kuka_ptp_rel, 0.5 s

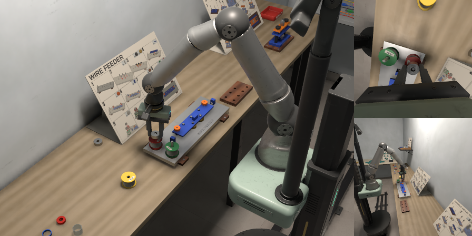R joints -25 26 -5 116 3 38 85, 461 159 95, 0 0 -100, 92 39 0, 32. Torso joints 501. Base. Camera -342 1155 1201, 45 -63 -63, -82 -58 0

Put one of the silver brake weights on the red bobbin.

PTP_REL {A1 0.07, A2 1.06, A3 0.08, A4 0.25, A5 0.18, A6 -1.31, A7 -0.14}
GRIP(22.4)
